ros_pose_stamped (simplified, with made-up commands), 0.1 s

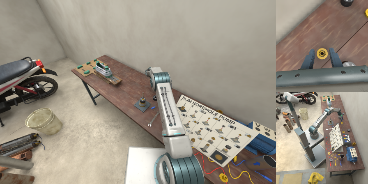R 759 -14 83, 11 -50 -86, -97 -23 1, 38. Base. Camera 4 155 793, 68 4 -73, 6 -100 0
pose: {position: {x: 0.7587, y: -0.0141, z: 0.0834}, orientation: {x: 0.758, y: -0.595, z: 0.208, w: 0.168}}
gripper: {position: 0.0377}
base: {forward: 0.0000, left: 0.0000, turn_left: 0.000}

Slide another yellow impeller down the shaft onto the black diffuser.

pose: {position: {x: 0.7608, y: -0.0149, z: 0.0713}, orientation: {x: 0.757, y: -0.596, z: 0.211, w: 0.166}}
base: {forward: 0.0001, left: 0.0000, turn_left: 0.001}
